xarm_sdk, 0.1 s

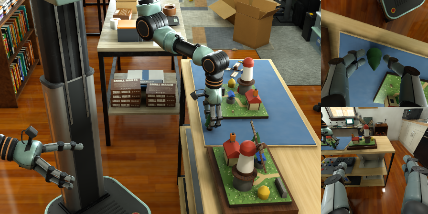R 461 -328 190, 65 70 -29, 74 -67 3, 126, tips 0 -75 146, 12 74 147, -12 74 147. L 446 250 50, 0 0 -100, -88 48 0, 41, tips 0 29 145, 12 -29 146, -12 -29 146. Base. Camera 1190 -701 862, -62 58 -53, 68 73 0
right.set_servo_cartesian([461.2, -328.0, 189.6, 173.8, -72.9, 53.7])
right.set_gripper_position(850)
right.move_thumb(0.0, -74.9, 145.6)
right.move_index(11.5, 73.7, 146.7)
right.move_middle(-11.5, 73.7, 146.7)
left.set_servo_cartesian([446.2, 250.4, 49.8, 179.9, -0.1, -118.6])
left.set_gripper_position(275)
left.move_thumb(0.0, 29.1, 145.4)
left.move_index(11.5, -28.9, 146.3)
left.move_middle(-11.5, -28.6, 146.2)
base.move(0.0, 0.0, 0.0)

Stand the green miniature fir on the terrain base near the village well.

right.set_servo_cartesian([460.9, -328.1, 189.6, 173.8, -72.9, 53.7])
left.set_servo_cartesian([445.9, 250.2, 49.5, 179.9, -0.1, -118.6])
left.set_gripper_position(261)
left.move_thumb(0.0, 26.8, 145.4)
left.move_index(11.5, -26.9, 146.3)
left.move_middle(-11.5, -26.7, 146.2)
base.move(0.0, -0.2, 0.0)
